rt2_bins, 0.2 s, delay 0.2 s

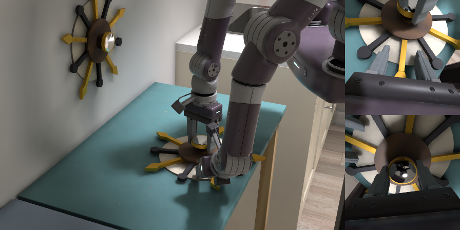R 375 28 870, 0 0 -100, 74 -67 0, 56. L 357 133 844, 14 -77 -63, -98 -18 0, 54. Base. Camera 482 1223 1550, -2 -89 -45, -100 2 1

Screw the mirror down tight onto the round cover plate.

0 128 128 128 128 128 128 67 128 128 128 128 128 128 109 128 128 128
